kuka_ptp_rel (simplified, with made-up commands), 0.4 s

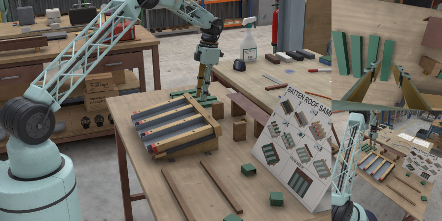R joints 17 54 67 5 68 27, 921 -238 62, -13 12 -98, -72 -69 1, 46. Torso joints 34. Base. Camera -902 -1069 816, 80 46 -38, 47 -88 -6

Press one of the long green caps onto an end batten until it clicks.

PTP_REL {A1 0.07, A2 -0.01, A3 0.45, A4 0.12, A5 -0.66, A6 -0.19}
